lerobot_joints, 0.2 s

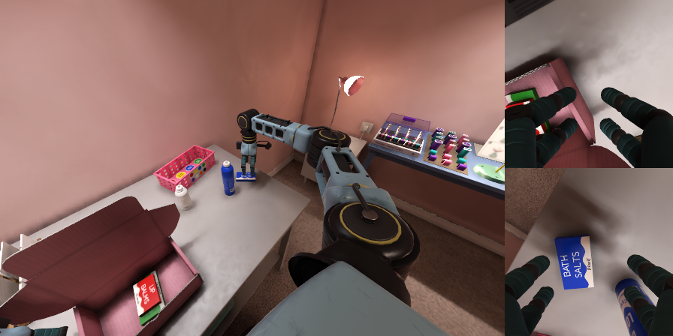R joints 77 65 -78 66 85 -88 -125, 515 -491 95, -1 1 -100, -60 80 2, 76, tips 19 -47 131, 19 46 131, -19 46 131, -19 -47 131. L joints 83 57 -83 126 -93 93 134, 382 181 135, 0 1 -100, 42 91 1, 23, tips 19 20 131, 19 -20 131, -19 -20 131, -19 20 131. Torso joints 670. Base. Head -48 40. Camera 110 -64 580, 51 -57 -64, -74 -67 0
{"right_j1.pos": 76.6, "right_j2.pos": 64.5, "right_j3.pos": -77.7, "right_j4.pos": 66.3, "right_j5.pos": 85.4, "right_j6.pos": -88.3, "right_j7.pos": -125.4, "right_grip.pos": 68, "right_thumb_x.pos": 18.6, "right_thumb_y.pos": -46.5, "right_thumb_z.pos": 131.1, "right_index_x.pos": 18.6, "right_index_y.pos": 46.2, "right_index_z.pos": 131.5, "right_middle_x.pos": -18.6, "right_middle_y.pos": 46.1, "right_middle_z.pos": 131.0, "right_ring_x.pos": -18.6, "right_ring_y.pos": -46.6, "right_ring_z.pos": 131.2, "left_j1.pos": 83.3, "left_j2.pos": 57.4, "left_j3.pos": -83.3, "left_j4.pos": 126.0, "left_j5.pos": -92.6, "left_j6.pos": 93.4, "left_j7.pos": 133.6, "left_grip.pos": 21, "left_thumb_x.pos": 18.6, "left_thumb_y.pos": 19.6, "left_thumb_z.pos": 131.1, "left_index_x.pos": 18.6, "left_index_y.pos": -20.1, "left_index_z.pos": 131.0, "left_middle_x.pos": -18.6, "left_middle_y.pos": -19.8, "left_middle_z.pos": 131.1, "left_ring_x.pos": -18.6, "left_ring_y.pos": 20.0, "left_ring_z.pos": 131.1, "t1.pos": 669.7, "forward.pos": 0.0, "left.pos": 0.0, "turn_left.pos": 0.0, "pan.pos": -47.8, "tilt.pos": 40.0}

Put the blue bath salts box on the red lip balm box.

{"right_j1.pos": 77.1, "right_j2.pos": 61.1, "right_j3.pos": -77.7, "right_j4.pos": 59.2, "right_j5.pos": 84.1, "right_j6.pos": -87.5, "right_j7.pos": -134.0, "right_grip.pos": 69, "right_thumb_x.pos": 18.6, "right_thumb_y.pos": -47.0, "right_thumb_z.pos": 130.9, "right_index_x.pos": 18.6, "right_index_y.pos": 47.2, "right_index_z.pos": 131.2, "right_middle_x.pos": -18.6, "right_middle_y.pos": 46.4, "right_middle_z.pos": 131.0, "right_ring_x.pos": -18.6, "right_ring_y.pos": -47.8, "right_ring_z.pos": 131.2, "left_j1.pos": 83.3, "left_j2.pos": 57.5, "left_j3.pos": -83.2, "left_j4.pos": 126.2, "left_j5.pos": -92.5, "left_j6.pos": 93.4, "left_j7.pos": 133.7, "left_grip.pos": 21, "left_thumb_x.pos": 18.6, "left_thumb_y.pos": 19.8, "left_thumb_z.pos": 131.1, "left_index_x.pos": 18.6, "left_index_y.pos": -20.4, "left_index_z.pos": 131.3, "left_middle_x.pos": -18.6, "left_middle_y.pos": -20.2, "left_middle_z.pos": 131.2, "left_ring_x.pos": -18.6, "left_ring_y.pos": 19.6, "left_ring_z.pos": 131.2, "t1.pos": 669.7, "forward.pos": 0.0, "left.pos": 0.1, "turn_left.pos": 0.0, "pan.pos": -47.6, "tilt.pos": 40.0}
